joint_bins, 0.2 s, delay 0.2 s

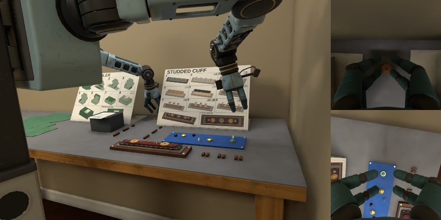R joints 97 46 -113 94 -100 77 21, 529 -268 120, 12 -21 -97, -87 -50 0, 26, tips 19 -21 109, 19 21 109, -19 21 109, -19 -21 109. L joints 81 32 -106 56 -102 56 -37, 656 293 49, 32 12 -94, 36 -93 0, 19, tips 19 18 131, 19 -17 131, -19 -18 131, -19 18 131. Torso joints 722. Base. Camera -164 -610 293, 69 70 -20, 70 -71 -6

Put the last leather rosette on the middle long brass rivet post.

128 128 128 128 128 128 128 59 128 128 128 128 128 128 128 128 128 128 128 128 128 127 128 128 128 128 129 44 128 128 128 128 128 128 128 128 128 128 128 128 128 128 128 128
